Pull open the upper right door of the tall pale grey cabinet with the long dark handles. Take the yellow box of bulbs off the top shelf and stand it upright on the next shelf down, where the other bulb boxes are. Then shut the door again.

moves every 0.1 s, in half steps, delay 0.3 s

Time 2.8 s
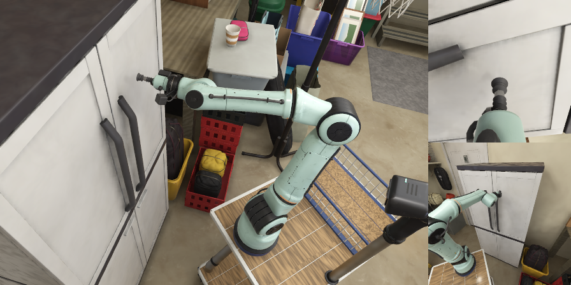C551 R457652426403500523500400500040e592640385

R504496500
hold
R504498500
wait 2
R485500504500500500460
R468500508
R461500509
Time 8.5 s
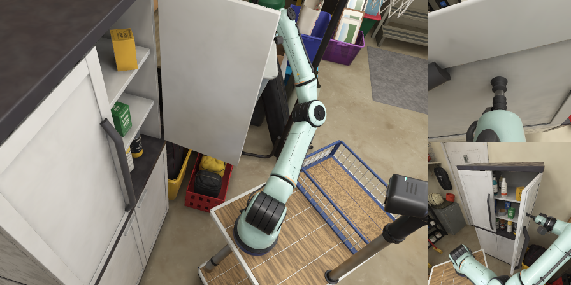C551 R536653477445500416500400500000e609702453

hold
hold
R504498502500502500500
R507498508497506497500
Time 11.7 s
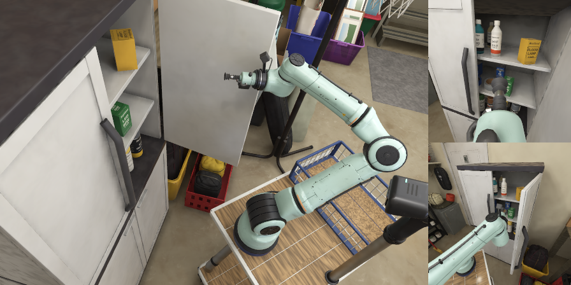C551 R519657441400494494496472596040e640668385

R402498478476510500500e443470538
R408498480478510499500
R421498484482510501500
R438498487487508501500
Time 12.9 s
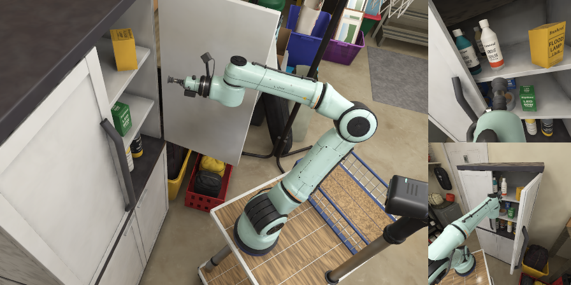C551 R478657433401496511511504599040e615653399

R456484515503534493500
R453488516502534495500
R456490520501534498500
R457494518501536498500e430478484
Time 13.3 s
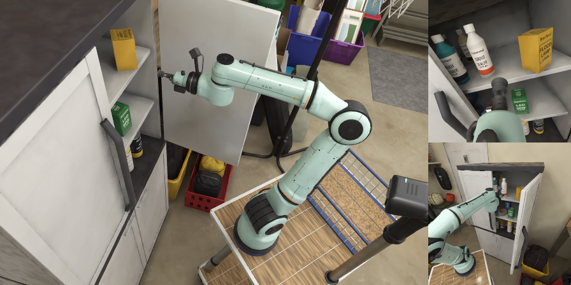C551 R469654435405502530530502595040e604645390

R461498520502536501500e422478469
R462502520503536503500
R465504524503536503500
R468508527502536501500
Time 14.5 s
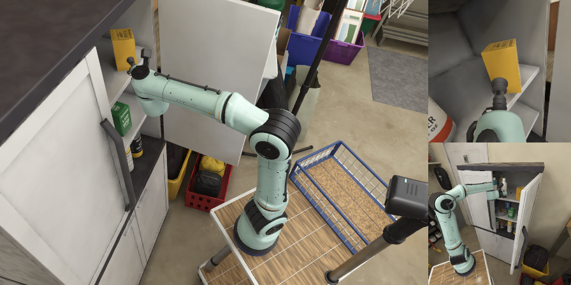C551 R445657453453500588588500547040e549636366

hold
hold
R496498514500504500460
R490498528500508500500
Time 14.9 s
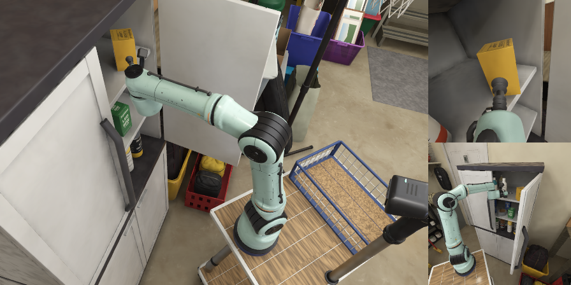C551 R444658454458500591591500542040e542638364

R485498537500508500500
R485498539500508500500
R486498535500506500500
R491498531
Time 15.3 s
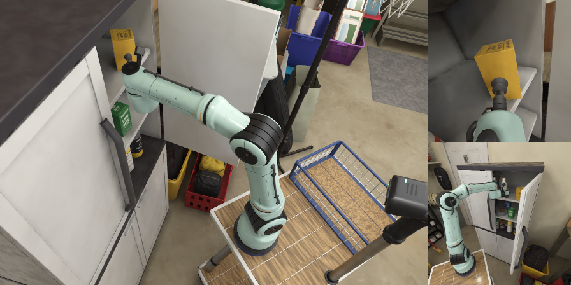C551 R442658459462500592592500538040e538639363

R496496524
R497496516
R500498509
hold
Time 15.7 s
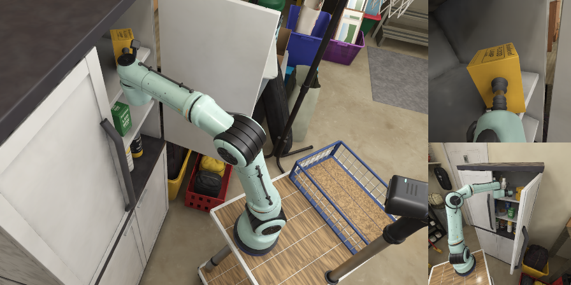C551 R439658466465500594594500535000e529642364

hold
hold
hold
hold
R502498505
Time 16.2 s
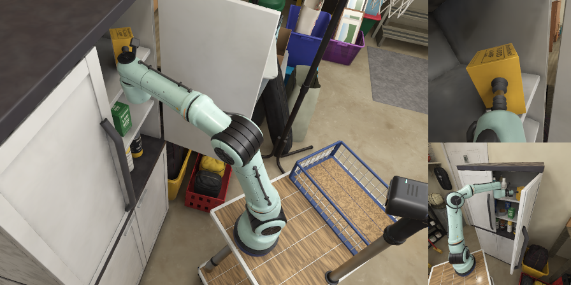C551 R438658467465500594594500535000e527643365

R501498507
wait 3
R504490502
R508482501
R515480500
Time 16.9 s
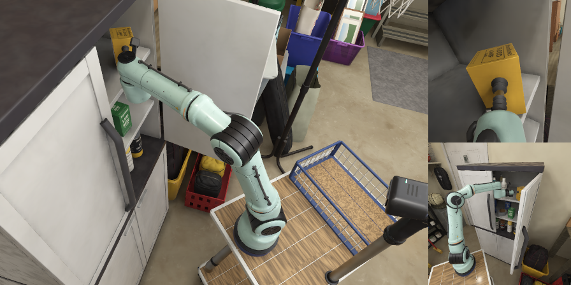C551 R438658468465500594594500535000e527643365

R522478501
R532480501
R543484502
R554488502
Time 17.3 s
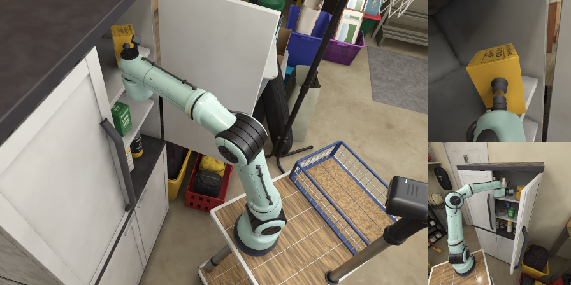C551 R440654467465500594594500535000e529642365

R566492504
R580500503500498500500
R589510503
R582536502
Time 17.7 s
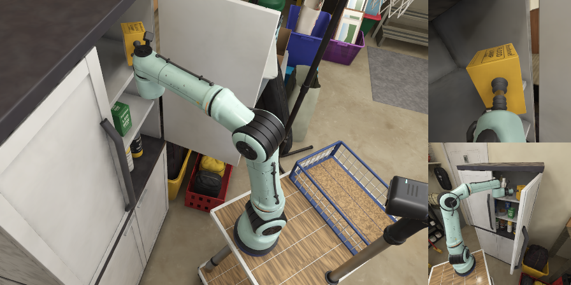C551 R450651467465500594594500535000e539639366

R566564504500502500500
R540586505500504500500
R517598506
R502602505498504499500
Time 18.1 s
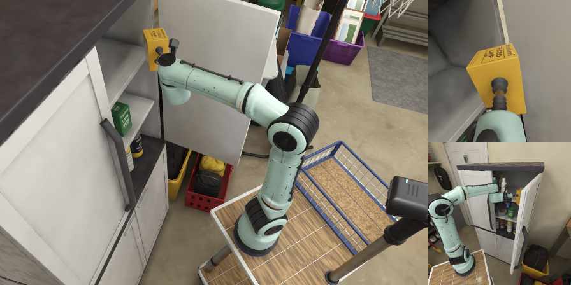C551 R468657466464500593593500536000e560635371

R493602506
R485602509498502499500
R477598512e381530468
R467594516498500499500e375542476
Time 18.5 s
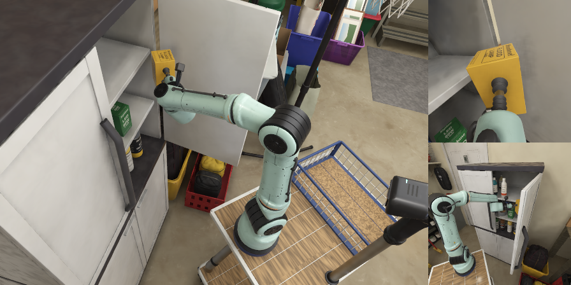C551 R471678467466500594594500534000e554636370

R457588518498498499500e380548488
R453578521498496499500
R452564520
R457548518499496502500
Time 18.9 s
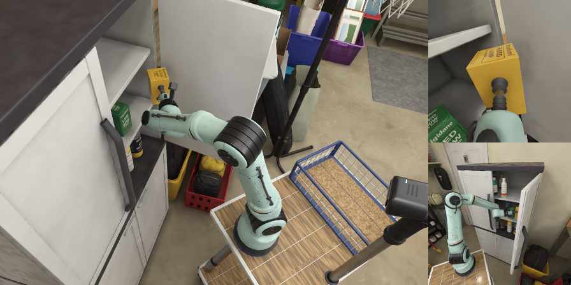C551 R465700469466501594594500534000e528642364

R466532513e462526516
R483514508500498500500
hold
R502500501
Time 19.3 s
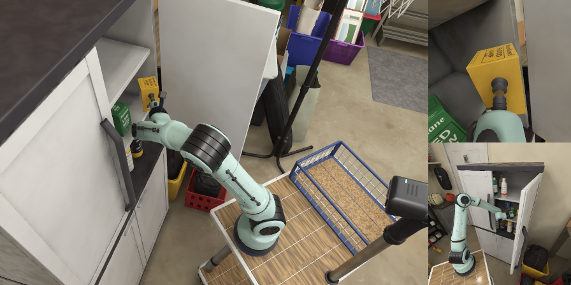C551 R455713473463502593593500537000e509653365

hold
R498500504
R485506509500496500500e495504515
R469512515500492500500e492506532
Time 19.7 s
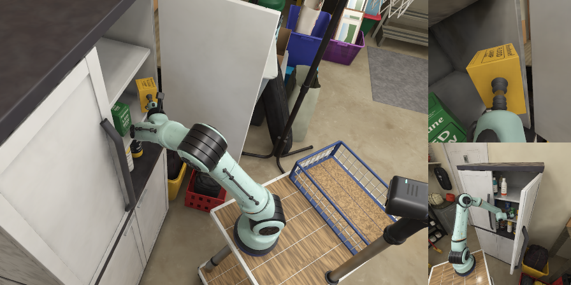C551 R453715474463502593593500537000e507654366

R462516520502490501500e487512538
R461516520502490501500e485514539
R463514519502490501500e490512537
R468512517502492501500e494510537
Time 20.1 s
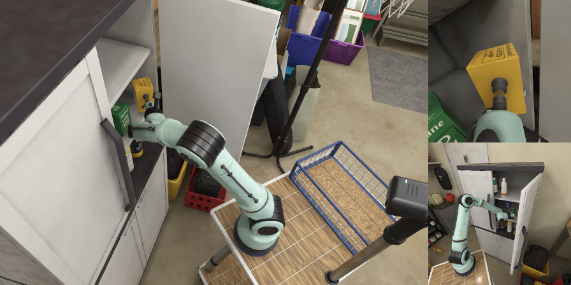C551 R448717476459502591591500541000e505655370

R479514512500494500500e495508531
R485516509500494500500e494510524
R490516507e494508519
R496516505e496506518
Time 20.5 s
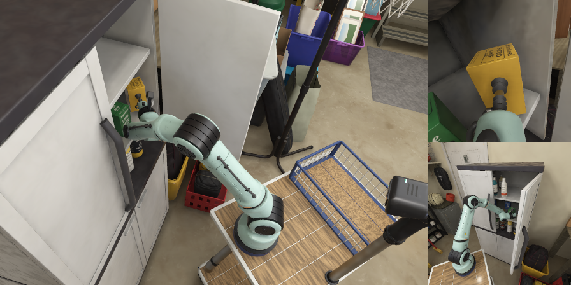C551 R440720479454500589589500546000e503658378

R499514502e500504515
R501510503e501502513
R502506501
hold
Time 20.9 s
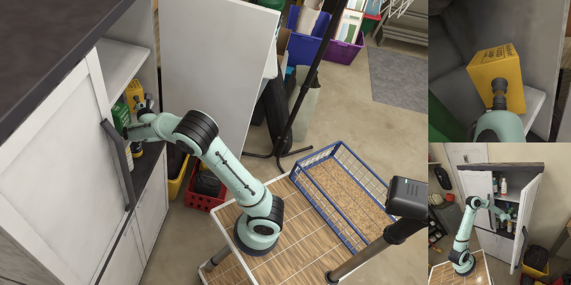C551 R438724480452500588588500548000e502660383

hold
R501498503500500500530
hold
hold
R504498502
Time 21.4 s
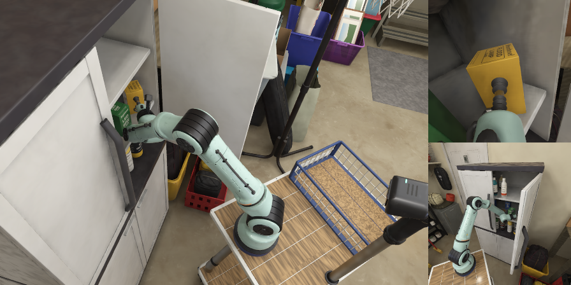C551 R438725480452500588588500548000e502660385

R504498500
Re516494523
Re530488544
Re535488549
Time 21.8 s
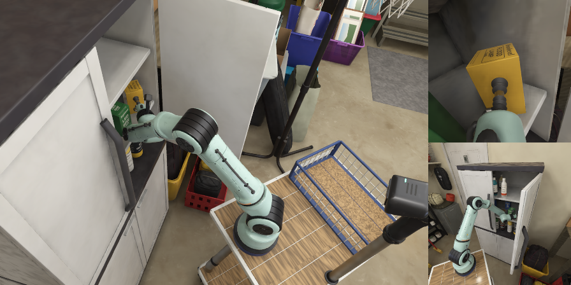C551 R438726481452500588588500548040e502660385

Re533490548
Re533494548
Re533496548
Re533498548
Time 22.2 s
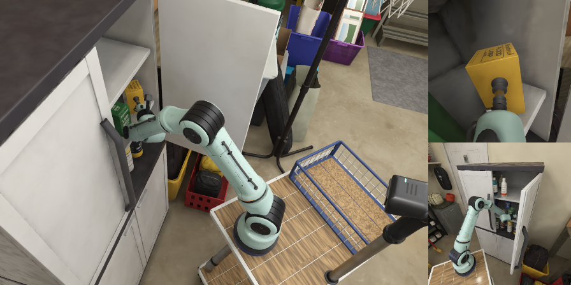C551 R438726481452500588588500548040e507658392

Re533500548
Re532504550
Re532506550
Re532510550
